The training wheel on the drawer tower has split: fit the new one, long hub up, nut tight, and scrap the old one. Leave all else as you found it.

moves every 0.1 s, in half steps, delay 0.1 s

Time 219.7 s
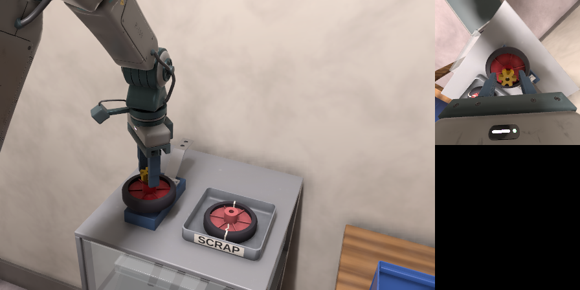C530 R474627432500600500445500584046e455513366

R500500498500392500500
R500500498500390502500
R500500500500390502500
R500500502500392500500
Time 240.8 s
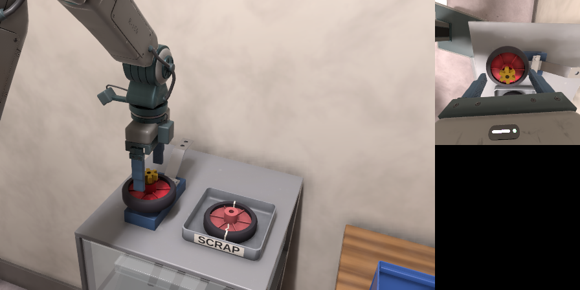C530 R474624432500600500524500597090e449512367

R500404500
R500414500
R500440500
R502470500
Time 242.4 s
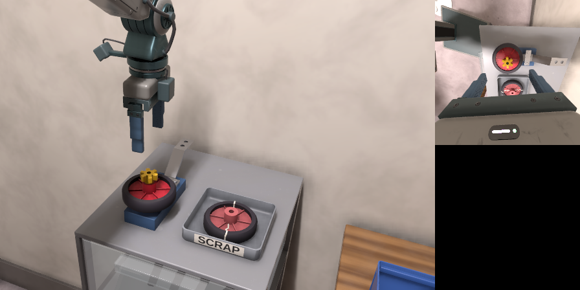C530 R474604432500600500524500597090e443508359

hold
hold
hold
hold
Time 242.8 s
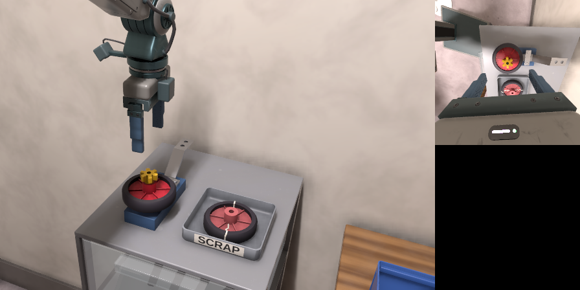C530 R474604432500600500524500597090e443508359

done
